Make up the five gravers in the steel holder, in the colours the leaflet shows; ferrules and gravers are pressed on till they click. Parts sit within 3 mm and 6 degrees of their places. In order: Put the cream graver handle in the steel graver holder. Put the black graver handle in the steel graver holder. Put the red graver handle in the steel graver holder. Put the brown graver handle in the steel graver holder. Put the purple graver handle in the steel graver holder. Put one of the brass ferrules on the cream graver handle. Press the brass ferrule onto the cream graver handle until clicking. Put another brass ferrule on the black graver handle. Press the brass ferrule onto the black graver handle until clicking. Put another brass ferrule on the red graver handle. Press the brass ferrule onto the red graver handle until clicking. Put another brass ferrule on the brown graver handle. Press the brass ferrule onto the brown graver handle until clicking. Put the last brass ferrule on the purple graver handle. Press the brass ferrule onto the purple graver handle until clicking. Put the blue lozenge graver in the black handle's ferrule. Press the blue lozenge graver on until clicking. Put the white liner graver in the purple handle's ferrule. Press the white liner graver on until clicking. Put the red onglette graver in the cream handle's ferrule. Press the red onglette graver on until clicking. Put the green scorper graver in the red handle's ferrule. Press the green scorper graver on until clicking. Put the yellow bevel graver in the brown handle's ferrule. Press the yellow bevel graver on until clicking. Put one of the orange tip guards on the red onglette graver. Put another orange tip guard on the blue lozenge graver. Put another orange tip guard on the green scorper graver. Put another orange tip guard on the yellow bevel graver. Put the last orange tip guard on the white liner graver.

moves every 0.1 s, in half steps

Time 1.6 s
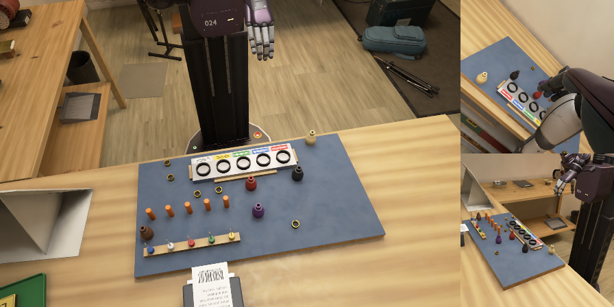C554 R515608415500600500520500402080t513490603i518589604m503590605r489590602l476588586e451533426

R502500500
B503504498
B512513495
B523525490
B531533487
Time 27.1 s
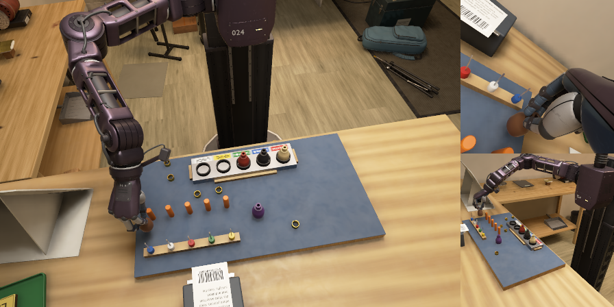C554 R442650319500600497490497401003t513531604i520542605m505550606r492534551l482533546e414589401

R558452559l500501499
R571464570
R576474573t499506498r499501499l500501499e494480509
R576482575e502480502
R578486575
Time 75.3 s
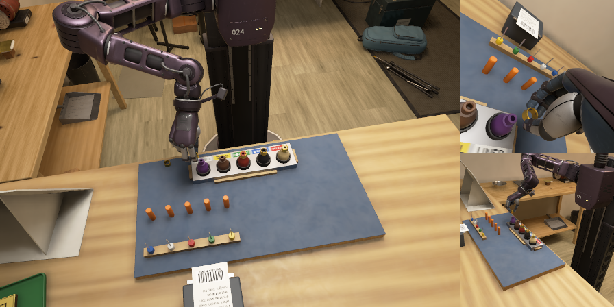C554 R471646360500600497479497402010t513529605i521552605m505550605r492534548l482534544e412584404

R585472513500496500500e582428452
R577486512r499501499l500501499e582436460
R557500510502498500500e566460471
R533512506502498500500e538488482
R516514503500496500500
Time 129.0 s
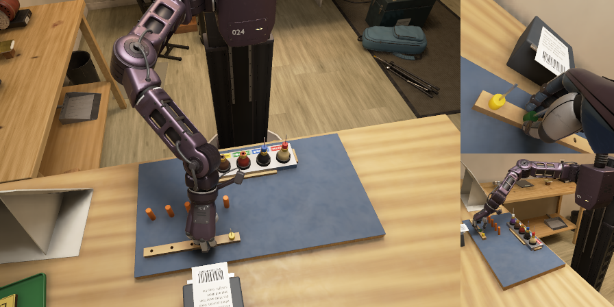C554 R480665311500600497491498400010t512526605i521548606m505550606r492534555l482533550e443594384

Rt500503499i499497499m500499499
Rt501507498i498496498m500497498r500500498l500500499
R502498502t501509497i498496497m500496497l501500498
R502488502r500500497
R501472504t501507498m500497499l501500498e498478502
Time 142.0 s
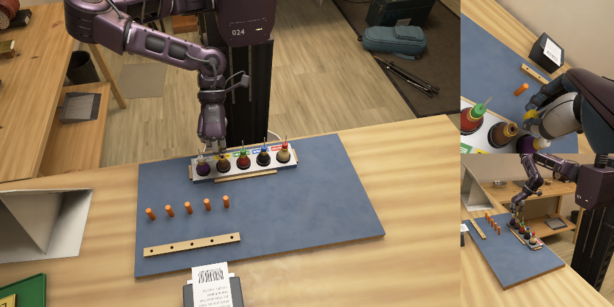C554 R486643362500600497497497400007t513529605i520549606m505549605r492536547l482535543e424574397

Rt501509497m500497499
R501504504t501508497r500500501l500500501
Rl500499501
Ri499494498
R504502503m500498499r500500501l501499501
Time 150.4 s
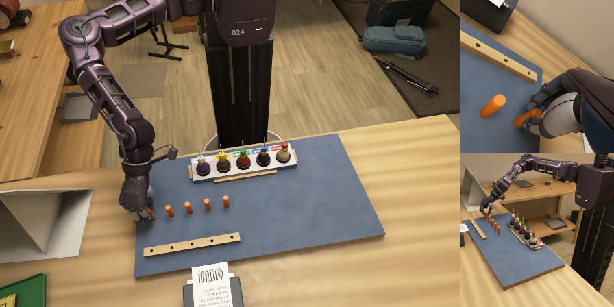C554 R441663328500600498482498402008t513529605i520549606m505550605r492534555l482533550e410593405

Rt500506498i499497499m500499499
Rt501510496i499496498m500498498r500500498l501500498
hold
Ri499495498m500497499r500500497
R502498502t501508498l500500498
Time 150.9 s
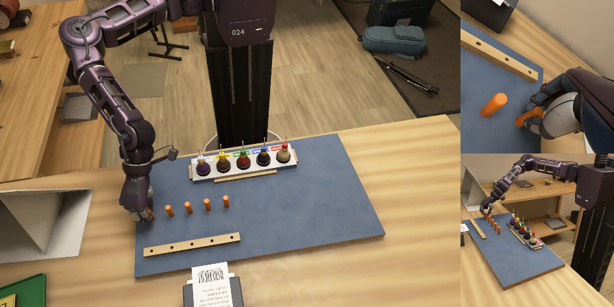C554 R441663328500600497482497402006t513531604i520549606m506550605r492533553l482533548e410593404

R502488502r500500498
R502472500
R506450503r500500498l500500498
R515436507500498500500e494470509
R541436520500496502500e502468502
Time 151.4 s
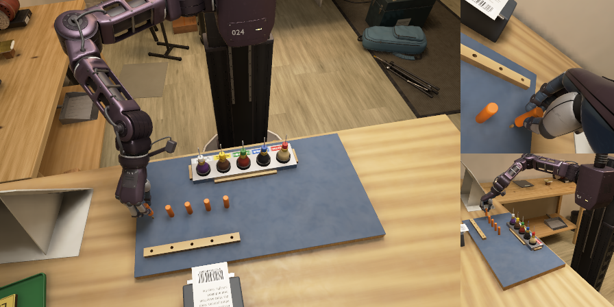C554 R442654329500600497482497402006t513531605i520548605m506550605r492533550l482533546e409589406

R567442532r500501499l500501499e507472497
R584450540500496500500e514474490
R590456543
R593462545502496500500r499501499l500501499
R594464543502494500500
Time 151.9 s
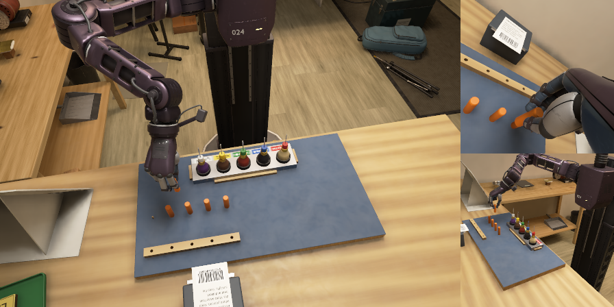C554 R462641338499600497486497401006t513531605i520548605m506550605r492534549l482534544e413582403

R594466543
R593468545500496500500e546466472
R595470546500496500500e558450472
R595470546500494500500e569438476
R595472546e577436479
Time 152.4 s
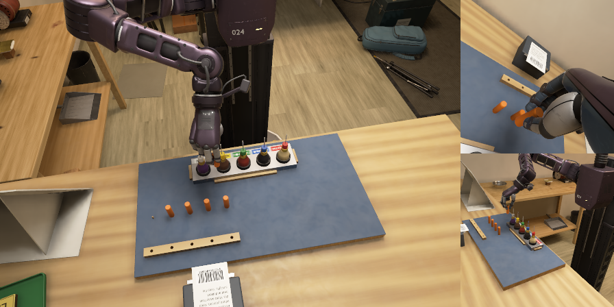C554 R487633350499600497490497401006t513531605i520548605m506550605r491535549l482535544e427571396

R593474545502496500500e584436485
R595476546502496500500e593434490
R595478546500496500500e596442497
R595482546500496498500e597448503
R595486546500494498500e598456508
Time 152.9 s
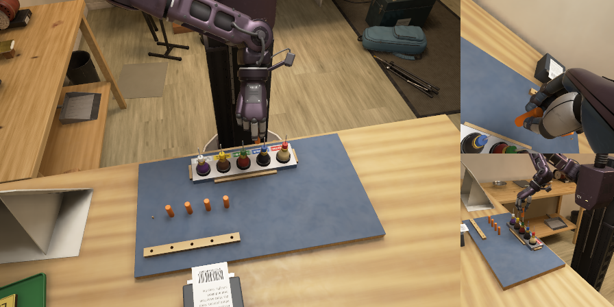C554 R512628361500600497493497400006t513531605i520548605m506550605r491535549l482535544e452555394

R584492540e584474505
R571498533500496500500e567492502
R549506523500496500500
R528512515500496500500
R513510508
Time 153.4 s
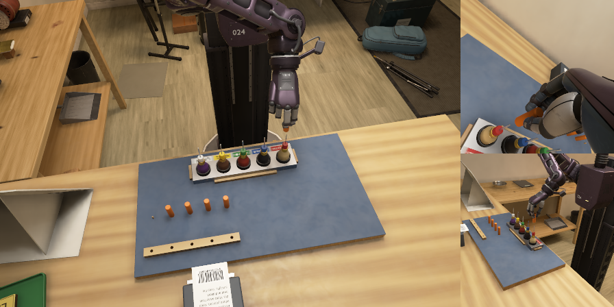C554 R527628369500600497497497400006t513531605i520548605m506550605r491535549l482535544e468553394

hold
hold
Rt502508497m499496498
R502500502
R502510500
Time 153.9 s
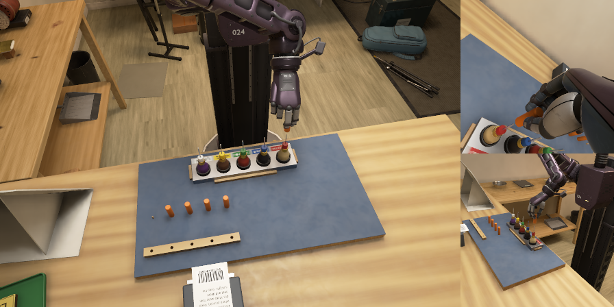C554 R528629369500600497497497400006t513531604i520548605m505550605r491535549l482535544e468553394

R502520500500500502500
R502528500
R502530500
R500534502
R500534502
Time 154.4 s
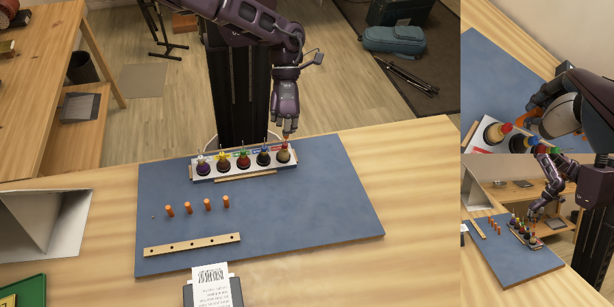C554 R528636369499600497497497400006t513531604i520548605m505550604r491535549l482535544e471557391

R502532502
R502524502e511510496
R502518502
R502510502
hold
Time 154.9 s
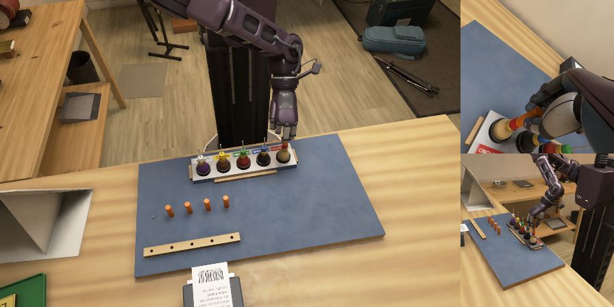C554 R528642369499600497497497400006t513531604i520548605m505550604r491535549l482535544e473561390

hold
hold
Rt501504499i499497499m500499500
R502498502t500501500i500499500m500499500
R502496502t500498500i500502500m500502500
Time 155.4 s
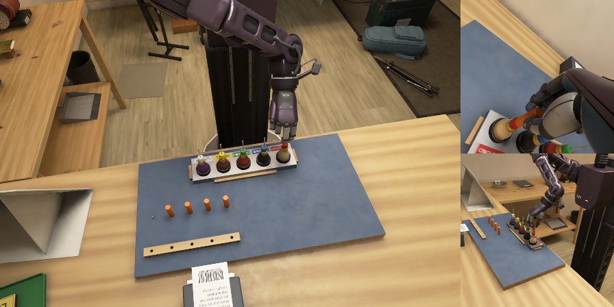C554 R528642369499600497497497400007t513529605i520549606m505550605r491535549l482535544e473561390

R502492502t500496500i500504500m500504500
R502482502t500489500i501512500m500511500r500500502l500500501
R498470500i500511500r500499504l500499503
R487456494i500507500m500505501r500500503
R468450486500502500500i499502500r500500503l501499504
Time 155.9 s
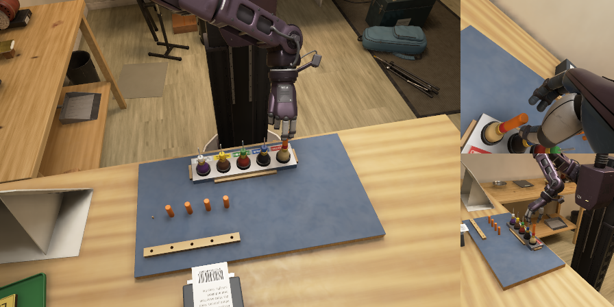C554 R526635367499600497497497400029t513519605i520561606m505560605r491534552l482534547e470557391

R438464471500504500500l501499502
R412484458r500500502l501499502e415492511
R399500449500504500500r500500502e407502510
R399508449l500500501e407518510
R401516452500504502500l500500501e402542505
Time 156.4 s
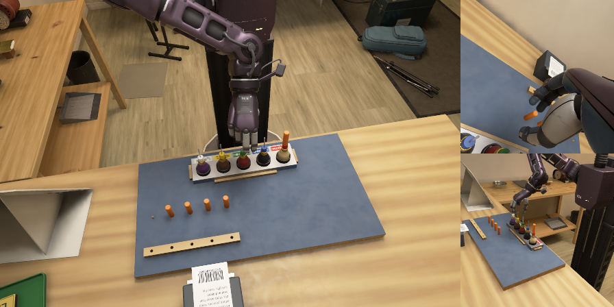C554 R502633356500600498494498400029t513518605i520561606m505560606r491534555l482533549e447556394

R403522452r500499501e399560506
R401524452500504500500e402564513
R403526452e411566519
R403530452498504500500e419568522
R405532452498504500500e433562524
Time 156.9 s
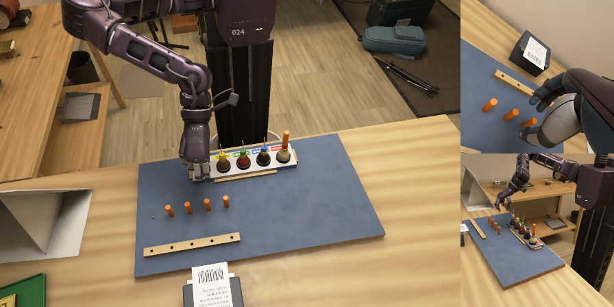C554 R476640342500600498491498400029t513518605i520561606m505560606r491533556l482533550e423573398

R405536452500504500500
R409540455
R420542461498504502500e466546518
R436540470498504502500
R461532481498504500500
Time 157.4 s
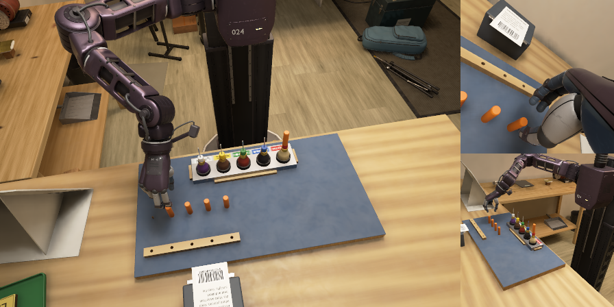C554 R454650332499600498488498401029t513518605i520561606m505560606r491533556l482533550e413585403

R479526490
R492514497
hold
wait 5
R504498501
hold
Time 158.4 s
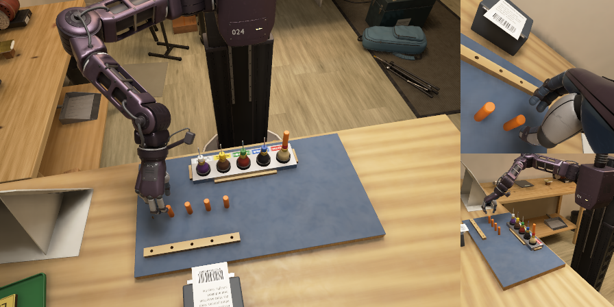C554 R453653331500600497487497401029t513518605i520561606m505560606r491533556l482533550e413587403

hold
hold
R502514500t500506500i500494500m501494500
R501530496
R501538496t500506500i500493500m500494500
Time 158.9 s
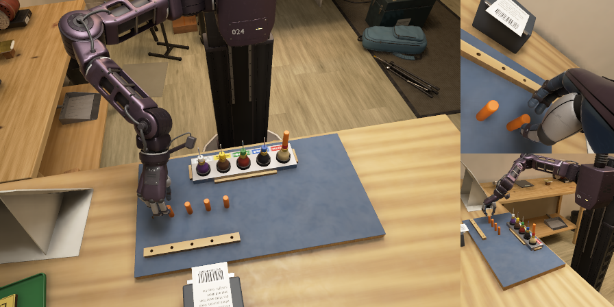C554 R453657330500600497487497401019t513523605i520555606m506555606r491533556l482533550e413588402

R502538500t500505500i500493500m500494500
R502528502t500505500i500493500m500494500
R500516502t499505499i500493499m500493499
R502508502t499505499i500493499m500493499
Rt500501499i500497499m500498499
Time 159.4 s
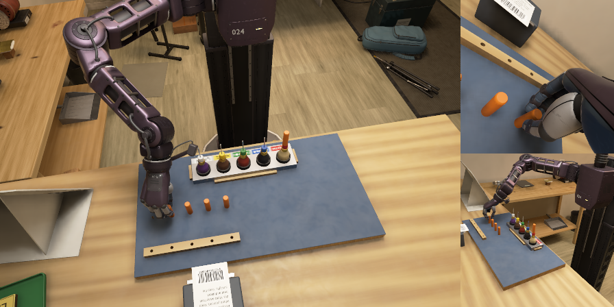C554 R453663330500600497487497401007t513527605i521547606m506547606r491533556l482533550e414592401

Rt501506498m500498498r500500499l500500499
Rt501509498i499498499m499497498r500500497l500500498
Rt501509498i499497499l501500498
R502498502t501507498l501500498
R502486502r500500498l501500498
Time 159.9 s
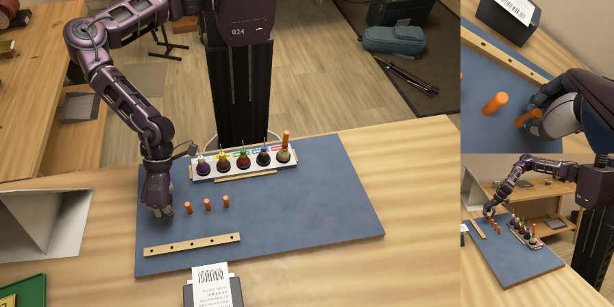C554 R453663330500600497487497401006t513529604i520548606m505547605r492533553l483533548e414592401

R502472502i499496498r500500498
R509454506e497474506
R520440512500498500500r500500498l500500498
R542432526
R560432537502496500500
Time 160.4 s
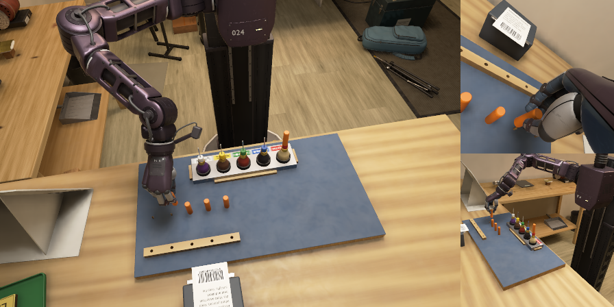C554 R459649334500600497489497401006t513529604i520547605m505547605r492533550l482533545e413586402

R573440544
R577446546500496500500e523468488
R583450549500496500500r500501499l500501499e529462485
R582456551500496500500
R584460552502496500500
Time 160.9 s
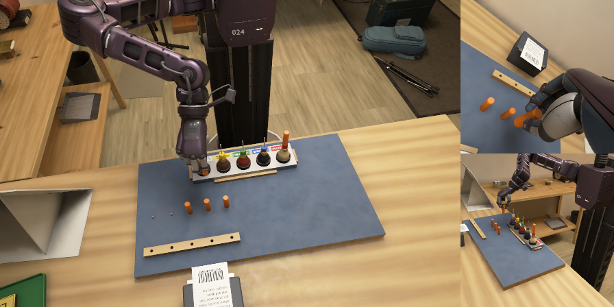C554 R479636346500600497492497400006t513529604i520547605m505547605r492534549l482534544e420577399

R585462550502496500500e552450481
R586464552e566432483
R586466554500496500500t500507498r500501499l500501500e575428489
R588472554e583430493
R586478554500496500500e590436498
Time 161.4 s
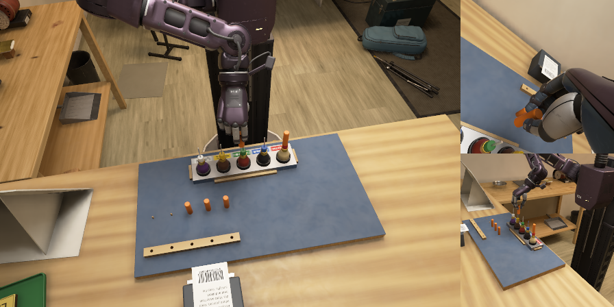C554 R502628359500600497495497400006t513529604i520547605m505547605r492535548l482535544e438561395

R579486549e583446503
R566494540502496500500e567468500
R544506528e543490496
R525514517500496500500e524502492
hold
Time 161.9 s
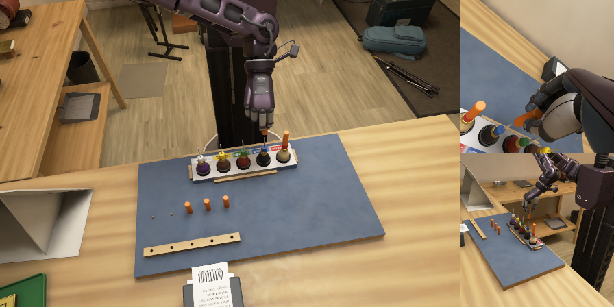C554 R514628367499600497498497400006t513529604i520547605m505547605r492535548l482535544e453554394

R506504503
hold
hold
R502508498502500502500
R502520498501500506500
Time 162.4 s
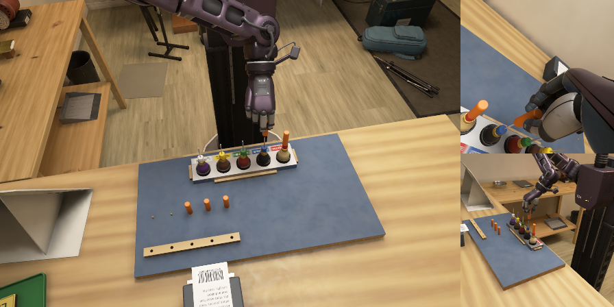C554 R514630367499600498498498400006t513529604i520547605m505547605r492535548l482535544e454555394

R502528498501500506500
R504530501
R502534502
R502536502
R502532502
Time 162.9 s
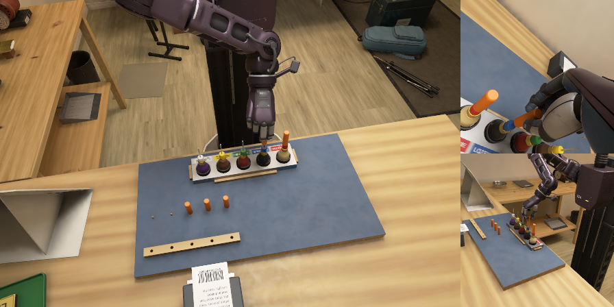C554 R514639366496600498498498400006t513529604i520547605m505547605r492535548l482535544e457560390

R502524502
R502516502
R502510502
hold
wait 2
Rt501504499i499498499m500498499
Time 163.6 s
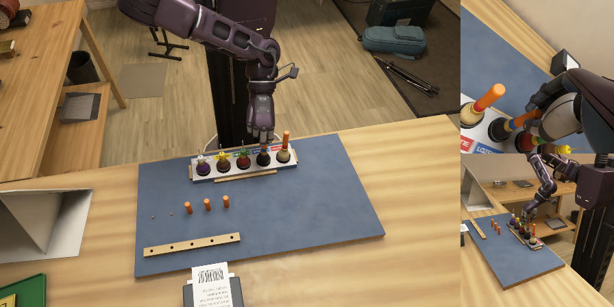C554 R514642366496600498498498400006t512529604i520547605m505547605r492535548l482535544e458562389

R502498500t500501500i500499500m500499500
R502496500t500498500i500502500m500502500e503490505
R502492502t500496500i500504500m500504500e503490505
R502484502t500490500i501512500m500513500r500500502l500500501
R502472502i500511500m500512500r500498503l500500502
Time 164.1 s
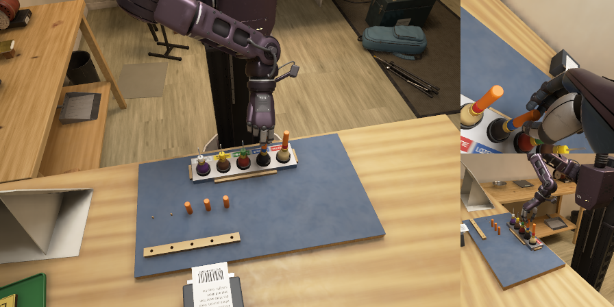C554 R514640366496600498498498400016t512524604i521552605m505553605r492535549l482535544e458561390

R500452500t500495500m500508500r500499505l500500503
R492442497l501498504
R465456478500502500500r500501503
R435480456r500500502l500499502e430498518
R417504444500502498500m501500500r500500502l500500502e422514514
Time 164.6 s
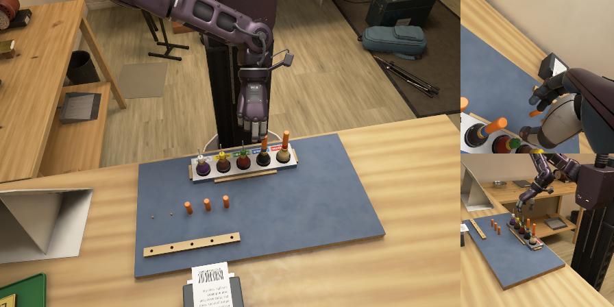C554 R507630361497600498498498400029t512519604i520560605m505560605r492534554l482533549e448556394

R417518444498502498500e423528511
R419528445e422550504
R420530445498502500500e422566504
R422534447498504500500e428570507
R422538447e435572511
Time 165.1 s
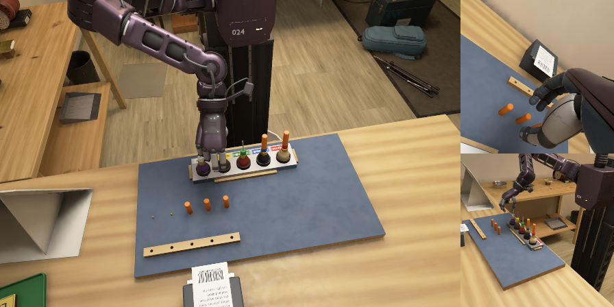C554 R485637346498600498496498400029t512519604i520560605m506560605r492534555l482533550e428569396

R422544447500502500500
R426546450500502498500
R438546458498502498500
R453544469e476542508
R469536480498504500500e485538503
